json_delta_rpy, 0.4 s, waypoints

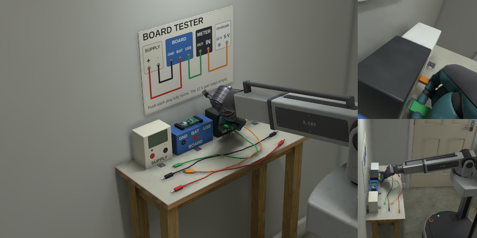R 740 -153 35, 37 6 -93, -4 -100 -7, 0, tips 17 35 104, 19 60 103, 7 33 70, -8 29 63, -17 31 56. Base. Camera -550 1185 1041, 67 -58 -46, -67 -74 -4

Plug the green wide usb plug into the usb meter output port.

{"arm": {"position": {"x": 8.9, "y": 1.9, "z": -0.6}, "rotation": {"roll": -0.1, "pitch": 0.1, "yaw": 0.3}, "thumb": {"thumb_x": 4.5, "thumb_y": 21.8, "thumb_z": -14.9}, "index": {"index_x": 4.3, "index_y": -20.7, "index_z": -15.5}, "middle": {"middle_x": 0.0, "middle_y": 0.0, "middle_z": -0.4}, "ring": {"ring_x": -0.4, "ring_y": 0.2, "ring_z": -1.6}, "little": {"little_x": 0.6, "little_y": 0.1, "little_z": 0.2}}, "base": {"forward": 0.1, "left": 0.0, "turn_left": 0.0}}
